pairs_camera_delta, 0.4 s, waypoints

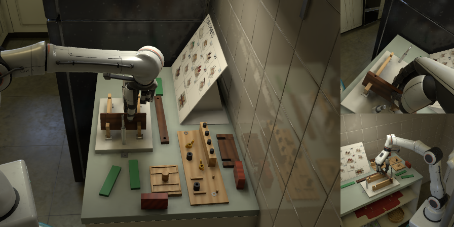R -138 6 1340, -14 86 50, -12 -51 85, 6, tips 23 58 173, 33 86 177, 8 85 176, -14 61 79, -31 59 72. Base. Camera 950, 3 -78 -62

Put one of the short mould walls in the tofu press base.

position x=+0 y=+8 z=-1 rotation rx=+11.8 ry=-0.3 rz=+0.9 grip=-6 thumb thumb_x=+2 thumb_y=+19 thumb_z=-8 index index_x=-2 index_y=-12 index_z=-4 middle middle_x=+0 middle_y=-10 middle_z=-5 ring ring_x=+0 ring_y=+0 ring_z=+0 little little_x=+1 little_y=+0 little_z=+0 | base forward=+0 left=+0 turn_left=+0.0
